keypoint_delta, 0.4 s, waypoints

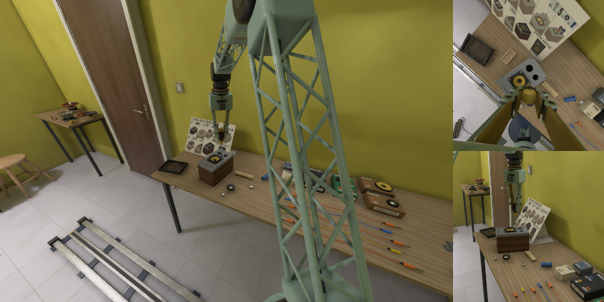R -32 408 823, 0 100 0, 98 0 18, 30. Base. Head -24 32. Camera 722, 0 54 84, 100 0 0

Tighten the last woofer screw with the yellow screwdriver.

R497500498521500478480500522 B500500500
